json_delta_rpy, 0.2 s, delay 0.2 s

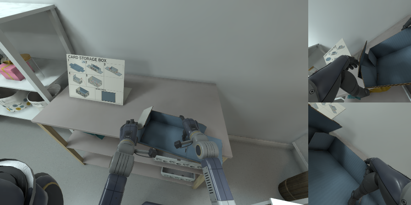R 539 -72 838, 41 19 -89, 87 22 44, 81, tips 15 -17 119, 15 113 120, 7 43 74, -10 41 66, -21 39 59. L 429 166 887, 42 8 -90, -88 -19 -43, 80, tips 15 0 124, 21 -94 126, 4 -94 125, -13 -95 121, -27 -95 107. Base. Camera 108 15 1464, 69 12 -71, 17 -99 0

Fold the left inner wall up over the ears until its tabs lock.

{"right": {"grip": 0.68, "middle": {"middle_x": -0.8, "middle_y": 0.3, "middle_z": 1.9}}, "left": {"position": {"x": 10.6, "y": -10.2, "z": -1.1}, "rotation": {"roll": -0.1, "pitch": 0.3, "yaw": -2.9}}}
